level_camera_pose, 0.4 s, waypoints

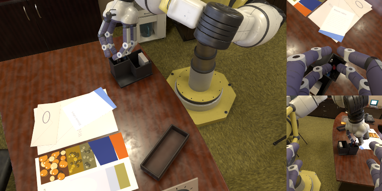R -92 685 1271, 31 41 -86, -92 -9 -38, 202, tips 29 -117 235, 29 116 235, -29 116 235, -29 -116 235. L -169 864 889, -25 87 -43, -87 0 49, 14, tips 29 20 235, 29 -20 234, -29 -20 234, -29 20 234. Camera 1025, -4 80 60, 100 5 0
R477671568531541414408491462202t500500500i500500500m500500500r500500500 L458716472475587457413500549014t500500500i500500500m500500500r500500500

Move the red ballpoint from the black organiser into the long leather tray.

L458716472475587457413500550001t500491500i500509501m500504501r500496501
